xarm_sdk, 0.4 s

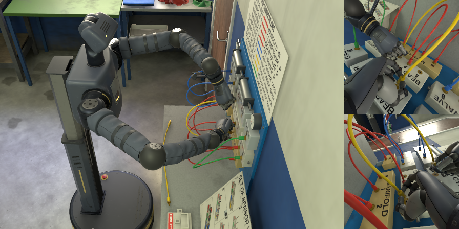R 647 -91 1039, 61 30 -73, -6 94 34, 3, tips 17 34 106, 19 58 108, 6 45 63, -10 43 55, -22 42 50. L 643 -1 1154, 63 42 -66, -1 85 53, 2, tips 18 -35 106, 20 -58 108, 6 -45 62, -10 -43 55, -22 -43 50. Base. Camera 407 -1213 2197, -2 73 -68, 100 4 1
right.set_servo_cartesian([646.7, -90.7, 1038.7, 154.8, 36.3, 167.9])
right.set_gripper_position(22)
right.move_thumb(17.5, 33.8, 106.4)
right.move_index(18.6, 57.9, 108.3)
right.move_middle(6.4, 44.7, 62.7)
right.move_ring(-10.1, 43.5, 55.4)
right.move_little(-22.2, 42.4, 50.3)
left.set_servo_cartesian([642.9, -1.1, 1154.3, 141.2, 32.4, 157.2])
left.set_gripper_position(15)
left.move_thumb(18.4, -34.9, 106.1)
left.move_index(19.7, -58.0, 108.1)
left.move_middle(6.4, -45.1, 61.6)
left.move_ring(-10.1, -43.3, 55.1)
left.move_little(-22.3, -42.5, 50.0)
base.move(0.0, 0.0, 0.0)

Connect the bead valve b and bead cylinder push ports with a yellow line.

right.set_servo_cartesian([656.1, -89.8, 1039.4, 155.2, 35.8, 168.1])
right.set_gripper_position(0)
right.move_thumb(18.5, 43.0, 102.3)
right.move_index(20.5, 46.9, 101.3)
right.move_middle(6.3, 44.7, 62.8)
right.move_ring(-10.7, 43.3, 55.6)
right.move_little(-21.9, 42.4, 50.4)
left.set_servo_cartesian([652.4, -1.4, 1154.7, 141.3, 32.3, 157.3])
left.set_gripper_position(0)
left.move_thumb(19.4, -43.1, 102.8)
left.move_index(20.8, -47.8, 101.2)
left.move_middle(6.4, -45.1, 61.5)
left.move_ring(-10.7, -43.7, 55.3)
left.move_little(-21.9, -42.6, 49.9)
